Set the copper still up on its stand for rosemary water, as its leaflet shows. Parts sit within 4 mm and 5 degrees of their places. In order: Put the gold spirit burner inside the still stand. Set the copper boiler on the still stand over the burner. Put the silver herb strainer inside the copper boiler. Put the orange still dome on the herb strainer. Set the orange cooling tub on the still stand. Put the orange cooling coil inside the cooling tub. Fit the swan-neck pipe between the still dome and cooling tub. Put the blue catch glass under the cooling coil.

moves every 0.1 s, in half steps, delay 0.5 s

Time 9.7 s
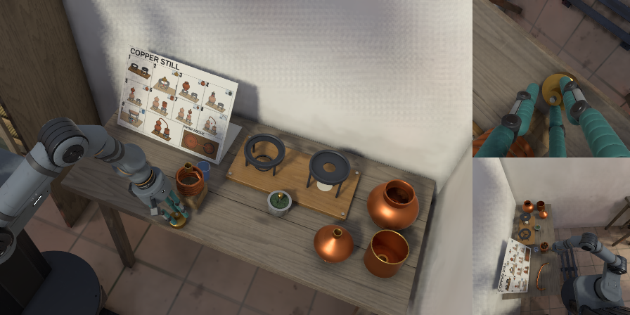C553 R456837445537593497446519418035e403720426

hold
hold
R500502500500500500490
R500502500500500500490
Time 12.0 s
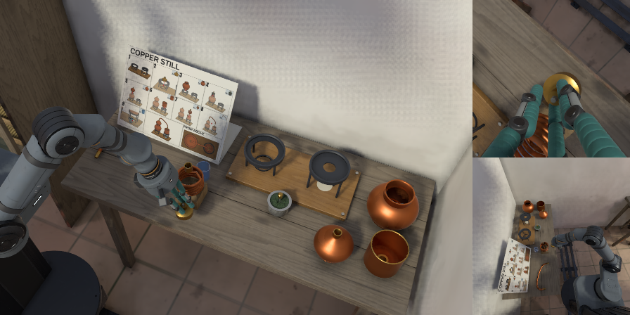C553 R465819443537593499450519415024e405706422

hold
R502498499
hold
hold
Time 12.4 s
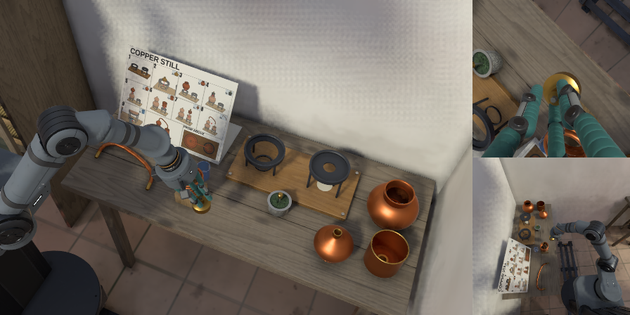C553 R478806441537593501456519412024e408703419

B502500502
B508500508
B517500517
B526500526
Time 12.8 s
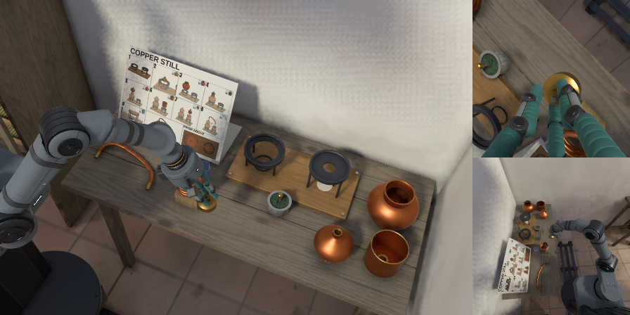C553 R482804441537593501457519412024e409703419

B535499534
B543498542
B550497548
B556494555
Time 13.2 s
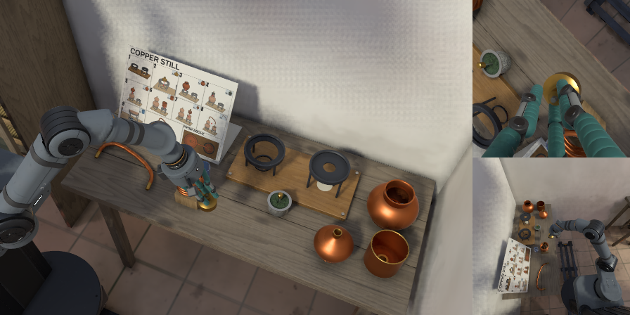C553 R482804442538593502458519411024e410703419

B560491558
B563488561
B566484565
B565481565
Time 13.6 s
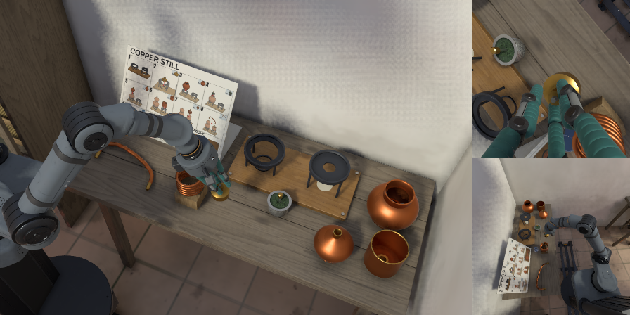C553 R493804452537593505466519408024e423703423

B564478564
B561475563
B556473560
B552473556
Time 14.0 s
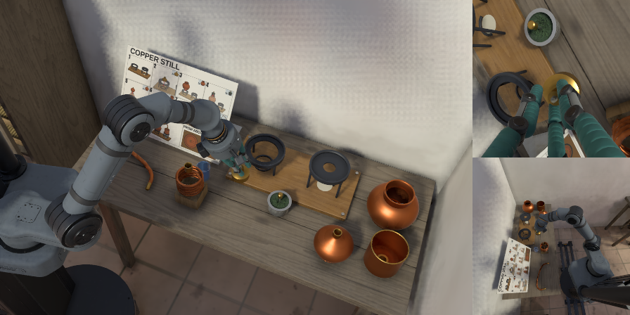C553 R508804470535593512483519403024e445703429

B545475550
B538476545
B531478537
B524482529
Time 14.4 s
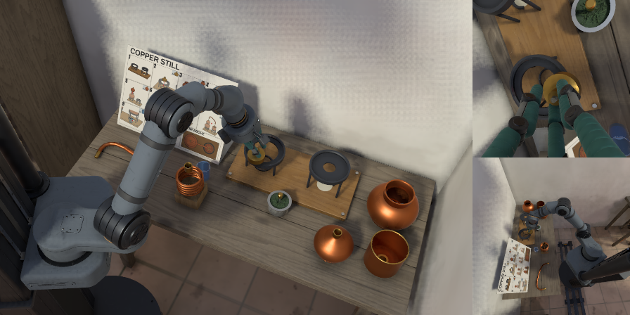C553 R520804487532593518502519402024e466703434

B516487521
B509493512
hold
hold
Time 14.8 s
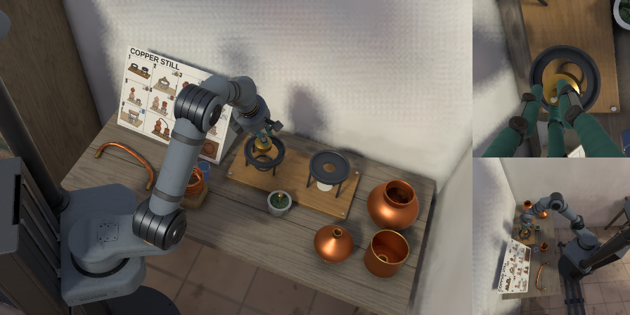C553 R525804497529593523516519403024e480703438

hold
hold
hold
R501504497
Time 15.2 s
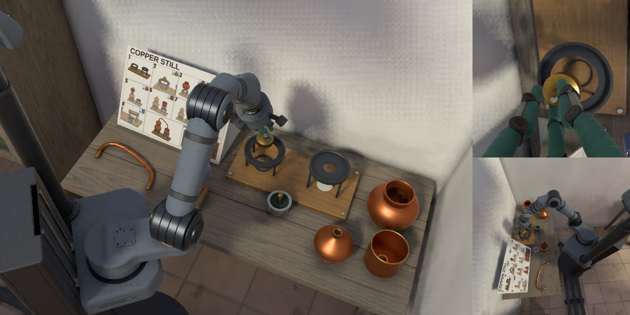C553 R527804502527593525524519405024e486703439

R502510493
R503524490
R503536492
R502552495
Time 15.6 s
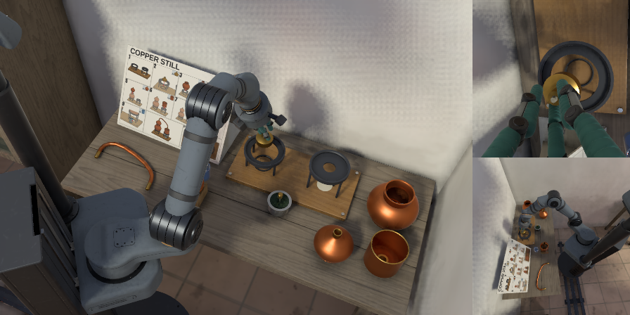C553 R526804502527593525524519405024e486703439

R501562497
R499566498
R498564501
R500556500
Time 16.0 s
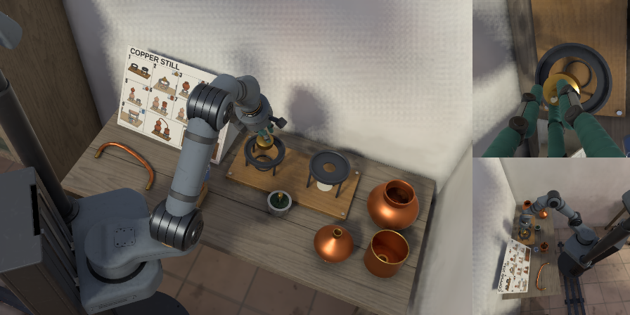C553 R527807501527593525524519405024e486704439

R499546498
R499534498
R498522501
R500512500
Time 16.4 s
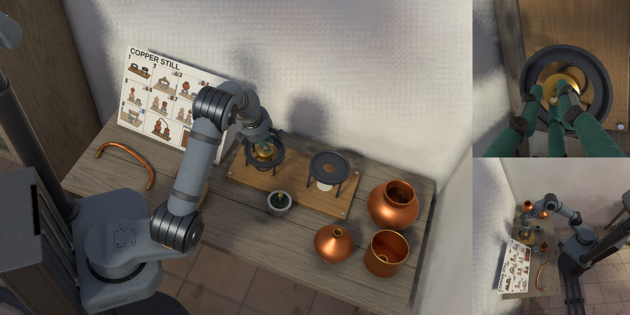C553 R527820501527593525524519405024e489711443

R500506500
hold
R500504500
hold
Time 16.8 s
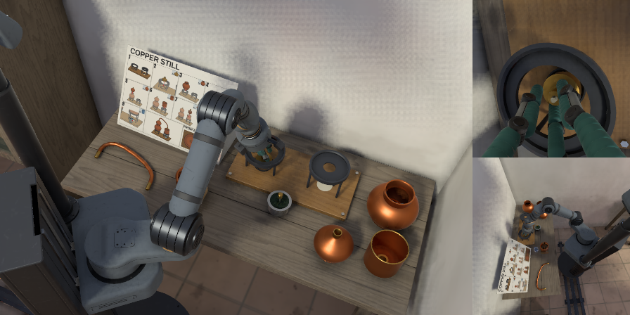C553 R527830500527593525524519405024e491718446

hold
R500500500
hold
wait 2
R500500500500500500510
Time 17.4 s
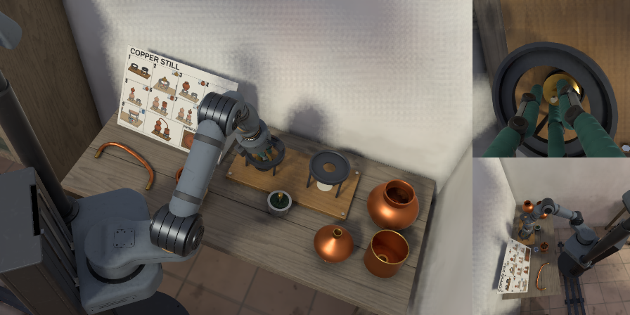C553 R527832501528593525524519405024e491719447

R500500500500500500507
hold
hold
R500498500
R500492500
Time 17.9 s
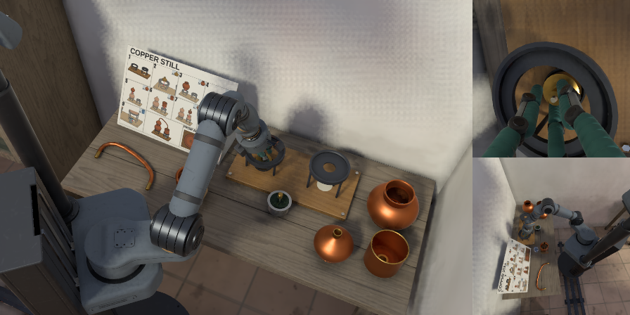C553 R527832501527593525524519405024e491719447

R500480500
R499464498
R505450496499502498500
R519440488501504497500
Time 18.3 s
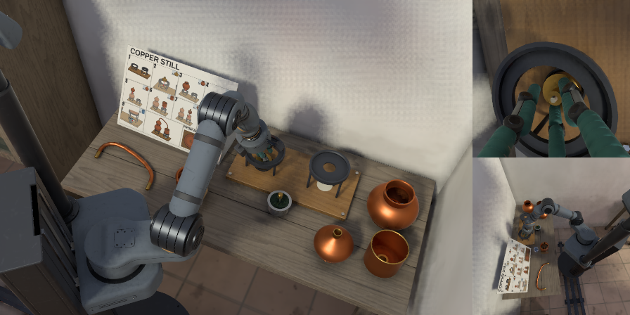C553 R527832501527593525524519405031e491719447

R537440479504508494500
R556446468505512490500
R572454459506514487540
R582462456507516484540
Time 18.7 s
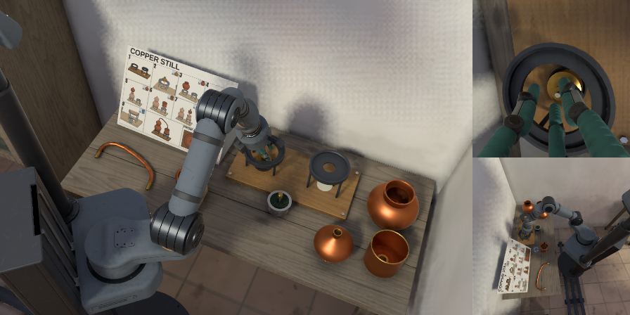C553 R527828501528593526525519405031e490715445

R590468450507518484540
R590470450507516484540
R590474450507516484540
R590476450507518484540
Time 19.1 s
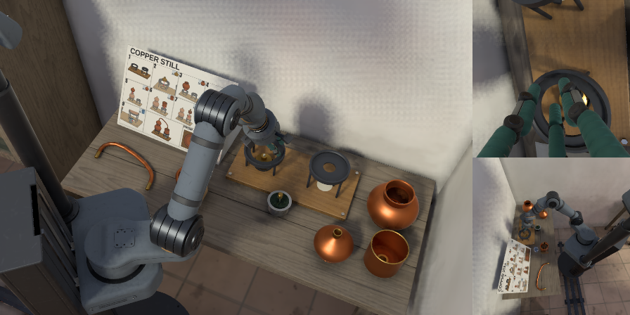C553 R537814495535590526519520404031e490708438

R594478449507518484540
R594478449507516484540
R594480449507516484540
R595482451506518483539
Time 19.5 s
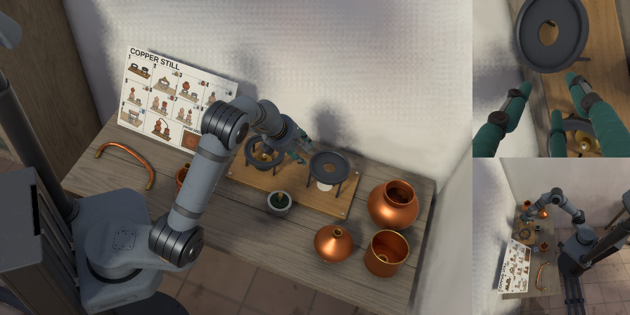C553 R556807484548584526510524403058e495707428

R593486452506518483500
R595490453509516484500
R597492452509516484500
R598498454506516483500
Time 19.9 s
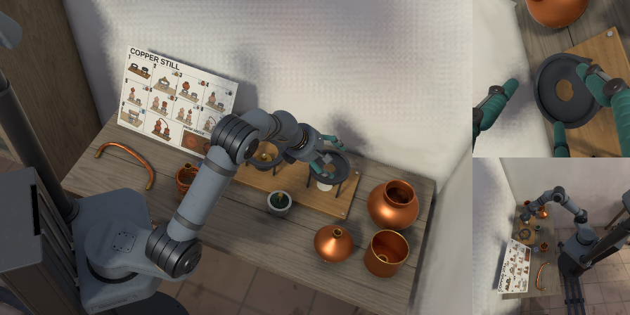C553 R576802473560577523500528404094e501710421

R594504460506516483500
R588512466507516484500
R574516474506512487500
R550518485505508490500
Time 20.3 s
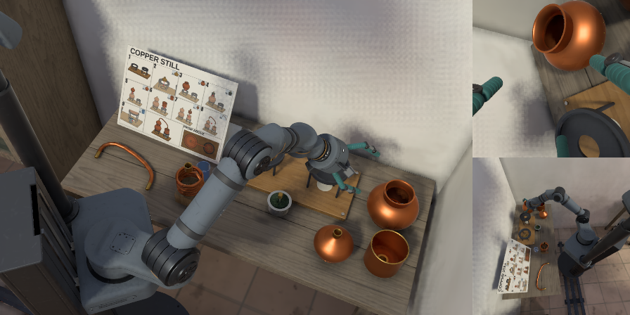C553 R594799463570569518492533406125e507716415

R528512494
R510504498500502496500
hold
R501502502
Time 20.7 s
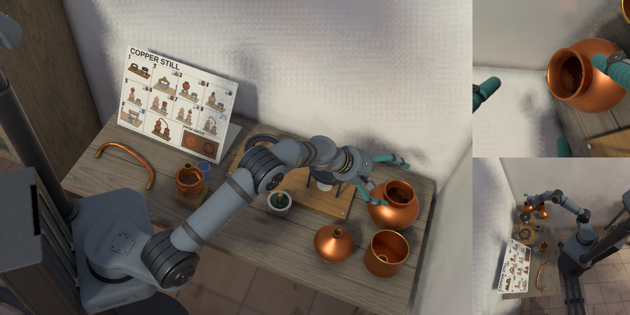C553 R617801453579560512484539410128e516728413

hold
hold
hold
R504502500
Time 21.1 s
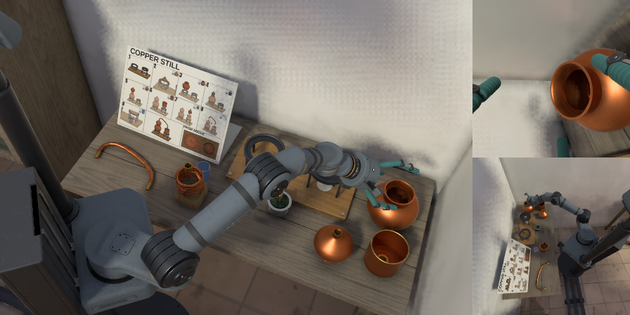C553 R622803452582556510483541411128e519734413

R511508500
R518514502
R523518504
R526522505
R525522503
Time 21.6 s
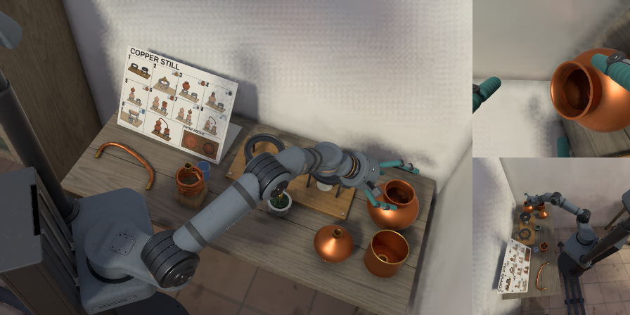C553 R622803452582556510483541411128e519735413

R520522503
R516518502
R510512503
R507508502
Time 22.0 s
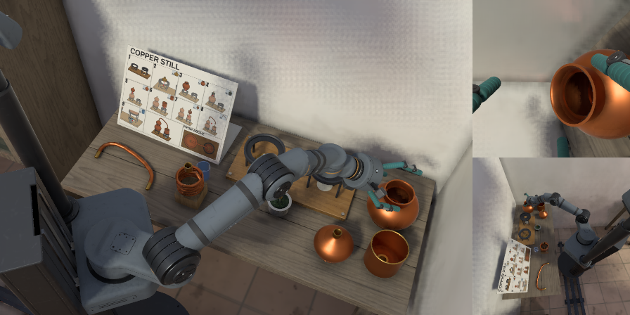C553 R625805452582556510483541411128e522738415

hold
hold
hold
R498500501500500500467
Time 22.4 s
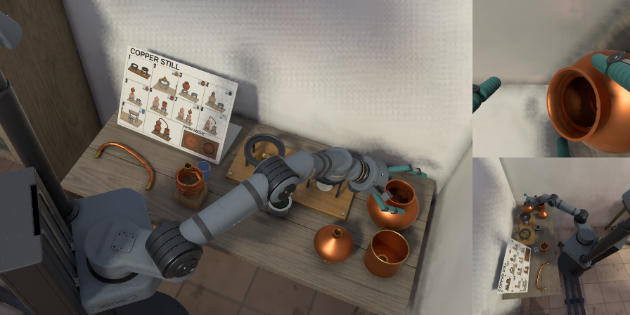C553 R631810453582556510482541411128e525743417

R500500500
hold
hold
hold
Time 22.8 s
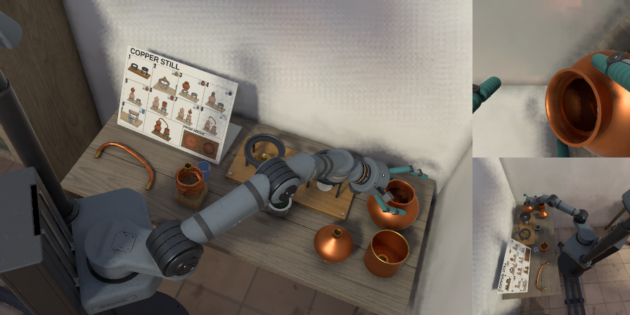C553 R631812453582556510483541411128e526745417

hold
hold
hold
hold
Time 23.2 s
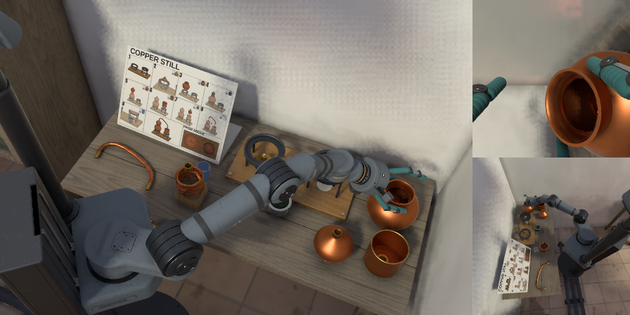C553 R631812453582556510483541411117e526745417

hold
R501498502
R501490502
R498478501
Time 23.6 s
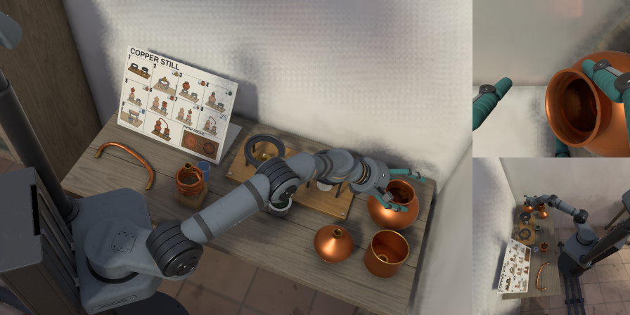C553 R631812453582556510483541411104e526745417

R496452501502498499500
R492432501502496499500
R485412506500494500500
R475404512500492500500
R458402520500492500500
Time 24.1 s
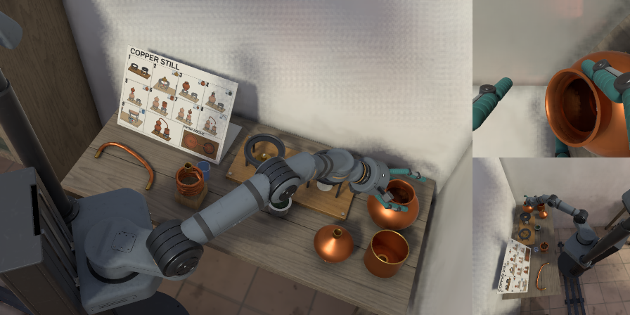C553 R631811453582556510483541410104e526744417

R445410525500492500500e457434489
R434424534500490500500e450442487
R424438536502490499500e450444491
R415448541502490499500
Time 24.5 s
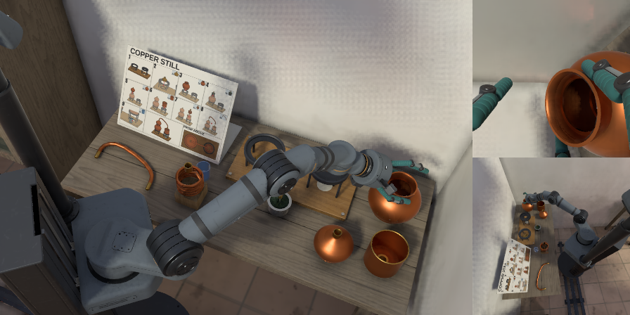C553 R630799453582556513485541410104e524733416

R410458543500492500500
R408468544500492500500
R406476545500490500500
R402484546500490500500
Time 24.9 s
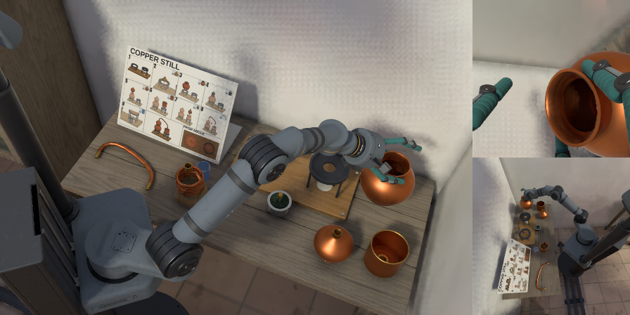C553 R619781459580557518491541409104e515718414

R402490546500490500500
R403496548500490500500
R403498548501490502500
R402504546501490502500
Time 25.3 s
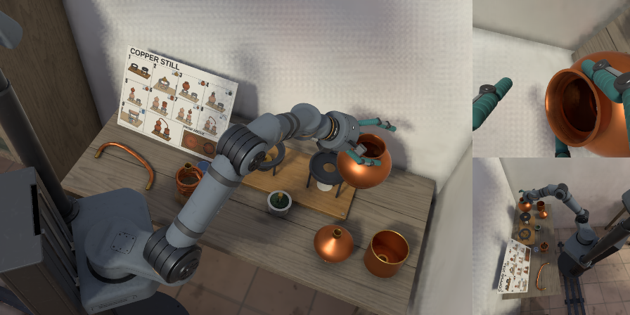C553 R600772468579556523498541409104e503708412

R400506547500490500500
R402512546500490500500
R404516545501490502500
R406520545501490502500
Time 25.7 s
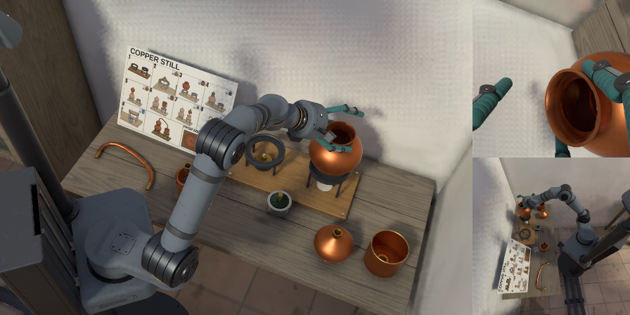C553 R581770477578556529504541409104e491704413

R408524544500490500500
R416530539498490501500
R429532534498492501500
R449528524499494503500
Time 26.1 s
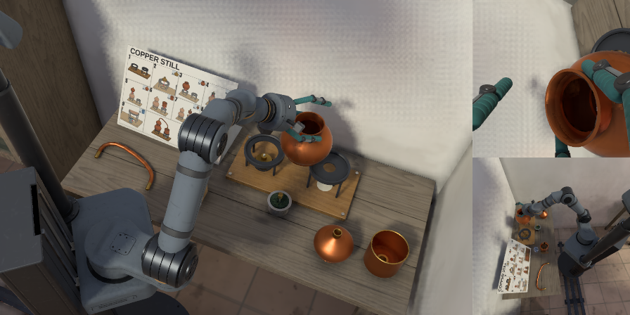C553 R560771488576556534511541410104e482702415

R467520515
R486508503500498500500
R496500500500498500500
hold
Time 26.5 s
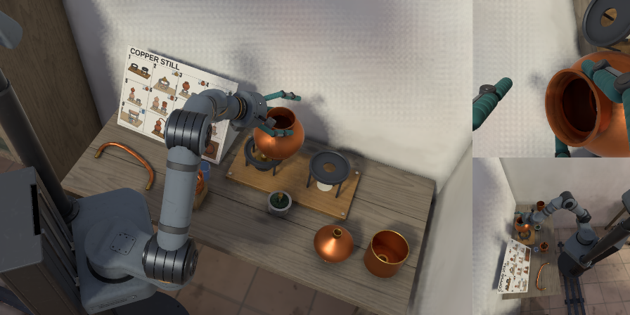C553 R538778499573555541518542411104e474704421

hold
R497502499
R499508498
R500516500
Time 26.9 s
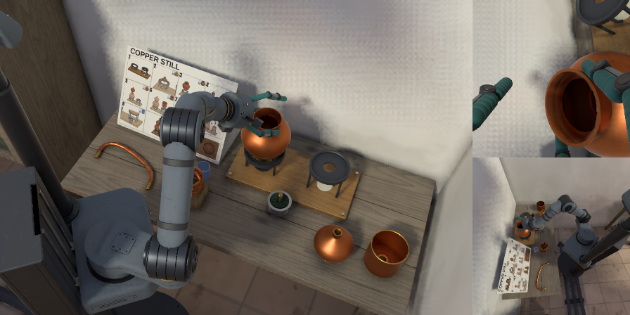C553 R531783503571556543520542411104e471706424

R500520500
R499520498
R499514498
R499510498
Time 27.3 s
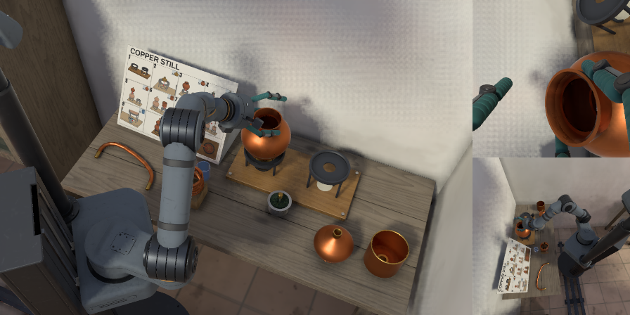C553 R531783503571556543520542411104e471706424

R497506499
hold
hold
hold
